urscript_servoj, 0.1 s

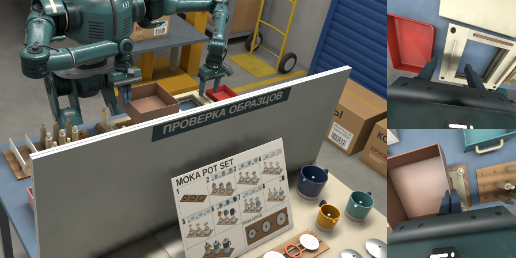R joints 88 29 -89 124 -107 92 -86, 381 -61 161, 27 0 -96, 1 -100 0, 3. L joints 97 84 -113 123 82 -76 41, 337 361 82, 0 0 -100, 1 -100 0, 66. Torso joints 357. Base. Camera 1571 -776 1067, -61 54 -58, 58 80 14
servoj([1.5384, 0.5068, -1.5502, 2.1642, -1.8641, 1.6129, -1.5000]) # right
rq_move(249) # right
servoj([1.6924, 1.4622, -1.9671, 2.1544, 1.4268, -1.3315, 0.7161]) # left
rq_move(102) # left
set_torso([0.357])
set_base([0.000, 0.000, 0.0000])

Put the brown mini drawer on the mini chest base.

servoj([1.5368, 0.4948, -1.5450, 2.2162, -1.8532, 1.6314, -1.4386]) # right
rq_move(255) # right
